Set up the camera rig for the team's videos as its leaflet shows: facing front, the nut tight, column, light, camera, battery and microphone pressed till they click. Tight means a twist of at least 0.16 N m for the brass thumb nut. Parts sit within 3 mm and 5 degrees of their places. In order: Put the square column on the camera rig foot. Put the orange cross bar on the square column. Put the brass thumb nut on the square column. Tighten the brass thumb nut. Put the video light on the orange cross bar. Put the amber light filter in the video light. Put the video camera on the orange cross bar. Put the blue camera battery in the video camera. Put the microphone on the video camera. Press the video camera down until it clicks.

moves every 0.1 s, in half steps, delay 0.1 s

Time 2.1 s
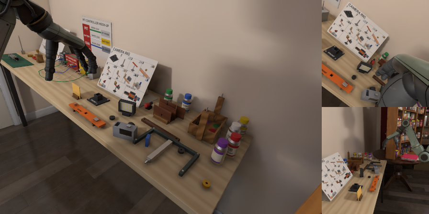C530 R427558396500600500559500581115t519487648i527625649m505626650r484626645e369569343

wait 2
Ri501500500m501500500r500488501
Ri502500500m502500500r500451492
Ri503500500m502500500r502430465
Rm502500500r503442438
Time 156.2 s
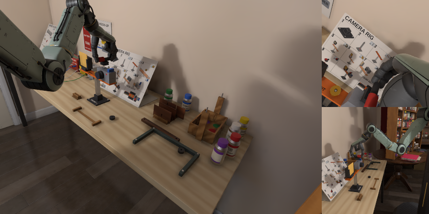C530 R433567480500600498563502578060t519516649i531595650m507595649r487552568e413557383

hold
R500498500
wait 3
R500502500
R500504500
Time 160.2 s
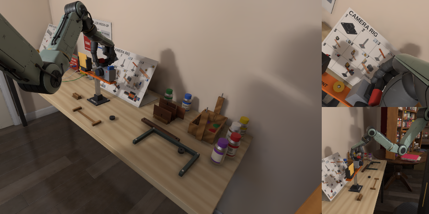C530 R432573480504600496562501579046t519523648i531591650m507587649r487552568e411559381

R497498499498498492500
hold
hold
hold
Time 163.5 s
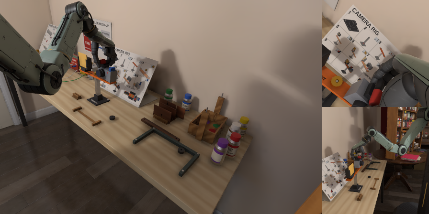C530 R433574478507600493558501581045t519524648i531590650m507587649r487552568e411560381

R498502501
R498502501
R498502501
R496502502
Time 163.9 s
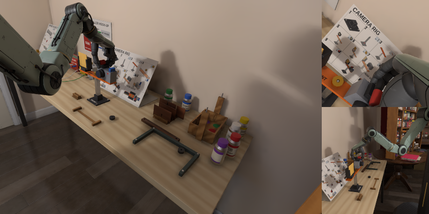C530 R433575478507600493558501581045t518523648i531589650m508587649r487552568e411560380

R496504502
R496504502
hold
R496502502
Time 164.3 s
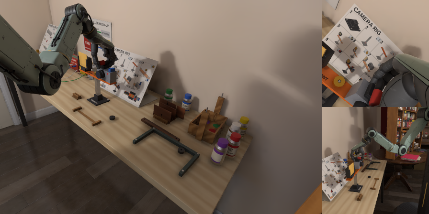C530 R432576479507599493558501581045t518523648i531589650m508586649r487552568e411560380

R496504502
R496504502
hold
hold
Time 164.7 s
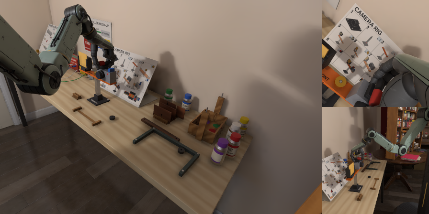C530 R432577479507599493558501581045t518523648i531589650m508586649r487552568e411560380

Rt501514498i498491499m501496499
Rt500505500i499497500m500499500
R499498498t500499500i500501500m500501500
hold
Rm500501500
Rt500499500i499500500m500501500
Rt500497500i500502500m500503500
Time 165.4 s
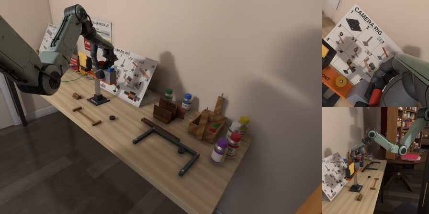C530 R432577479507599493558501581049t518521648i532591650m507588649r487552568e411560380

Rt501493500i499507500m501509500r500499503
Rt501490500i499511499m501514500r500497507
Rt501489500i499514499m501516500r500497508
R500500500t501489501i500510500m500512501r500499507
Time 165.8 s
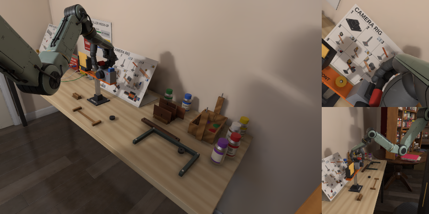C530 R432576479507599493558501581068t518513648i531600649m508600649r487549573e411560380

Rt501493501m500505501r500500505
Rt501497500
Rr500500502
R502500499
R505500497501500502500
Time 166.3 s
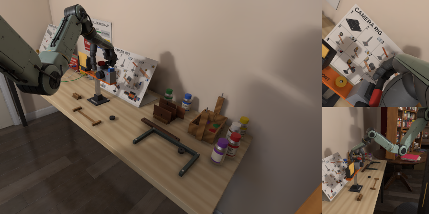C530 R432577479507599493558501581084t519505649i531608650m508608650r487549579e411560380

R512500493504500503500
R521500489506500506500
R528500485507500508500
R532498483509500509500
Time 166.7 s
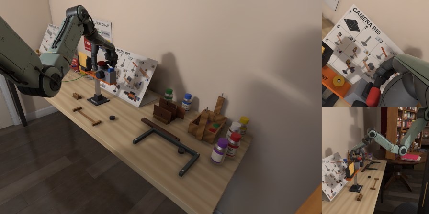C530 R434577478505600495558501581084t520505649i531608650m508608650r487549580e412561378

R528500485509500509500t500502500i500497500m500498500
R519504489t500506500i500494500m500495500
R511508494502500504500i500494500m500495500
R504514498t500505500i500494500m500495500
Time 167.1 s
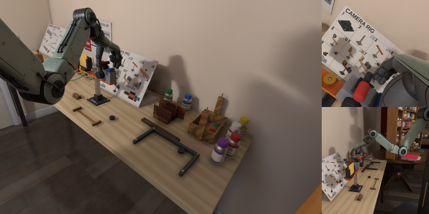C530 R440577475499600501558499581079t520507649i531605650m508605650r487549580e416564374

R502518499t500505500i500494500m500495500
R502518499t500505500i500494500m500495500
R500514500t500504500i500495500m500495500
R500508500t500504500i500495500m500495500
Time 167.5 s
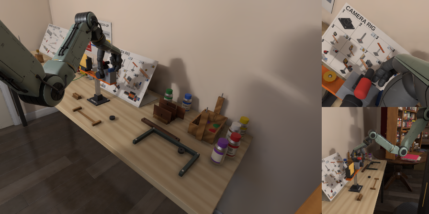C530 R440580475498600501558500581066t520513649i531597650m508599650r487549580e416565372

R500504500t500504500i500495500m500495500
Rt500504500i500495500m500495500
Rt500504500i500495500m500495500
Rt500504500i500496500m500495500
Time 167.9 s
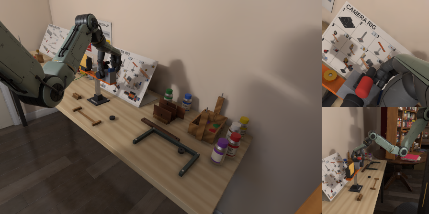C530 R440582475498600501558500581055t520518649i531591650m508593650r487549580e416565372

Rt500504500i500496500m500495500
Rt500504500i500496500m500495500
Rt500504500i500496500m500495500
Rt500504500i500501500m500494500
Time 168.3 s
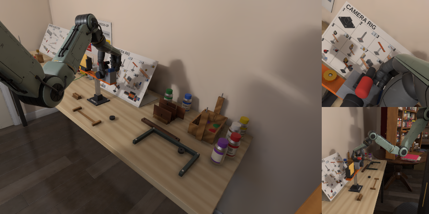C530 R440582475498600501558500581044t520523649i531586650m508586650r487549580e416565372

Rt499500500i500501500m500499500
Rt500509498i499495499m500496498r500500499
Rt501520496i499490498m500491496r500500496
Rt502527493i499487497m500487495
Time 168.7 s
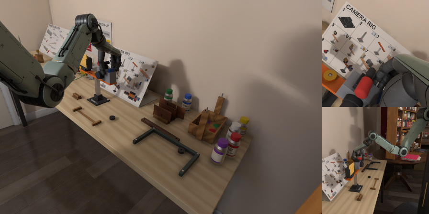C530 R440582475498600501558500581040t520525648i530585650m508584650r487549579e416565372

Rt502525494r500500496
Rt502526493i499487497m499486495r500500497
Rr500500497
Rt502527493i498486497m499485495r500500497
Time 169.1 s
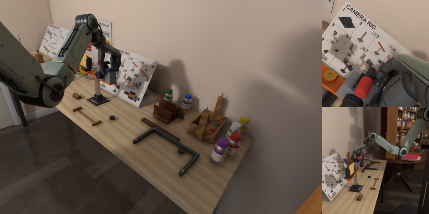C530 R440582475498600501558500581038t520526648i531584650m508584650r487549574e416565372

R500504500t503529493i498485497r500501497
R502506499t503529492r500501497
R501510497501500502500m499485495r500501497
R499512498
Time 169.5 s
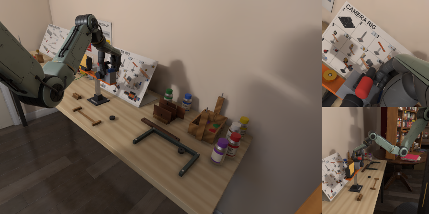C530 R440582475498600502558500581038t520526648i531584650m508583650r487550570e416565372

R499516498501500502500r500501498
R500518500
R502520499
R500524500499500503500
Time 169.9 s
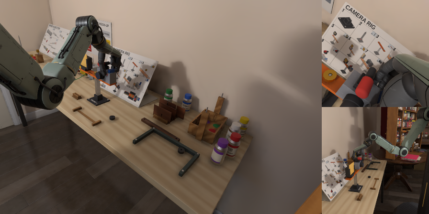C530 R440583475497600503558499581038t519526648i530584650m508583650r487551568e416566371

R500526500
R499528498
R499528498498500501500
hold
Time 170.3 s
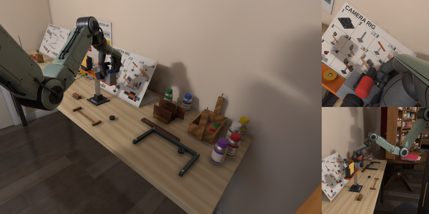C530 R441583475496600504558499581038t519527648i530584650m508583650r487551568e417566370

hold
R497520499497502499500
R497514499496502497500
R497510499
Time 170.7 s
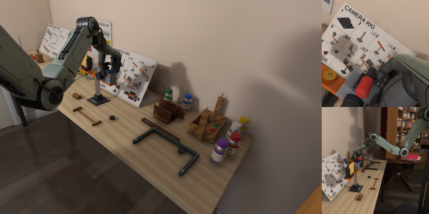C530 R441583474496600505559499581038t519527648i531584650m508583650r487551568e417567370

R497506499496502497500
R497502499
R497500499497502499500
R497500499497502499500
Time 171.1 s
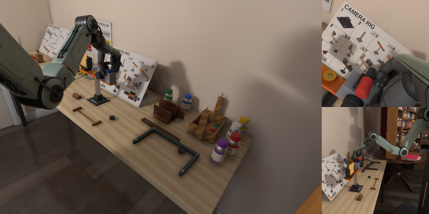C530 R440582475498600503560499580038t519527648i531584650m508583650r487551568e416566371

hold
R499502498
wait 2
Rt501515497i499492498m500492497
Rt499500500i500499500m500499500
Rt500499500i500501500m500501500
hold
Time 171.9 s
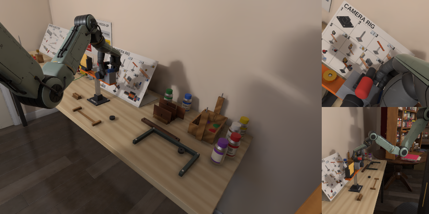C530 R440582474498600502560499580039t519525648i531584650m508584650r487551568e416566371

Rt500500499i500501500m500501500
Rt500499500i500501500m500501500
Rt500496500i500505500m500505500r500500501
Rt500492501i500510500m500510500r500498506
Rt500491501i500510500m500511500r500499506
Rt500494500m500507500r500499507
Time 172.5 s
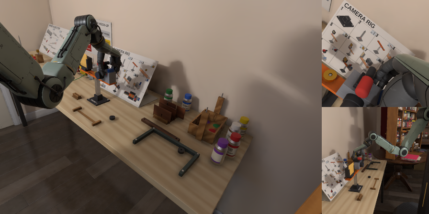C530 R440583474498600502560500580051t519520648i531591650m508591650r487550570e416566371

Rr500499506
Rt501500500r500499505
hold
hold
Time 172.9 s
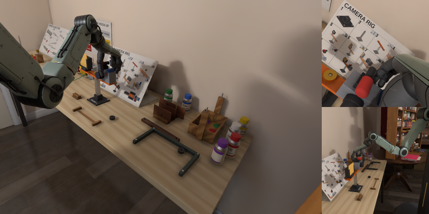C530 R440582474498600502560500580064t519515649i531597650m508598650r487548578e416566371

R500498500r500500501
R500494500
R502484499
R502472499
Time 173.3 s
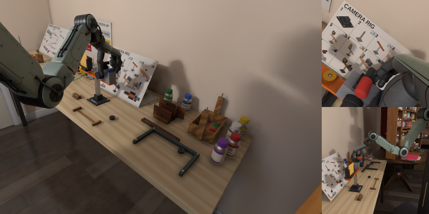C530 R440581474498600502560500580063t520515649i531597650m508598650r487548580e416566372

R509456495503502501500t500502500i500499500m500499500
R521440489509502500500t500507499i500496499m500496499r500500498
R539428476516504500500t500502500i500499500m500498500r499500500
R557424462523508501500t500499500r500500501
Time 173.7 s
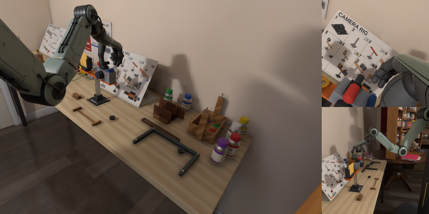C530 R443571473498600507561496579057t520519648i531595650m508595650r487548579e417565373

R562424455528508501500m500501500r500500501
R559430454528508501500
R548444458522506499500
R532464471515504499500
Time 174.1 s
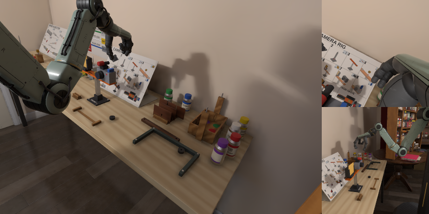C530 R455556465498597525565482574060t520517649i531596650m508596650r487548580e422567367

R516482484507504501500
R506492494503502501500
hold
hold
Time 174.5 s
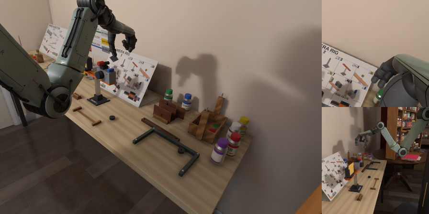C530 R459550461499595533567476570060t520517649i531596650m508596650r487548580e424569365

hold
hold
hold
hold
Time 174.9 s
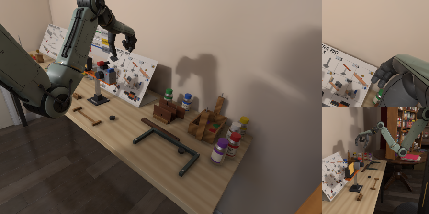C530 R459550461499595532567476570060t520517649i531596650m508596650r487548580e424569365

hold
hold
hold
hold
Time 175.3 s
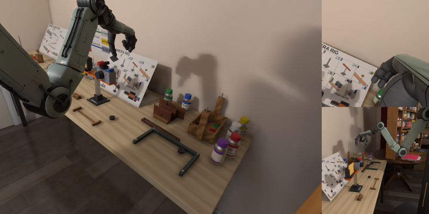C530 R459551461499595532567476570060t520517649i531596650m508596650r487548580e424569365

done
